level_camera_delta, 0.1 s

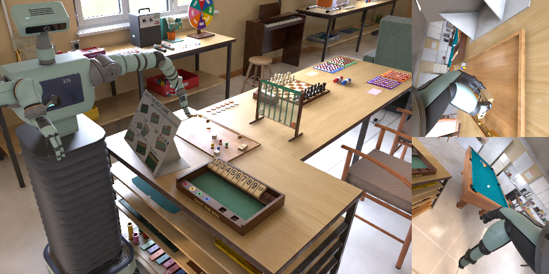R -475 591 936, 0 100 0, 68 0 -73, 81, tips 13 -10 103, 20 89 104, 5 90 105. L -92 910 1854, 40 91 7, -17 -1 99, 23, tips 13 -23 104, 20 -58 105, 6 -58 105. Base. Camera 973, 1 50 87, 100 -1 0

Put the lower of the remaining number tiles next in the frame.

R500500500500500500500t500500500i500500500m500500500 L500471499500500500485t501488497i499505499m499507498 B500500500
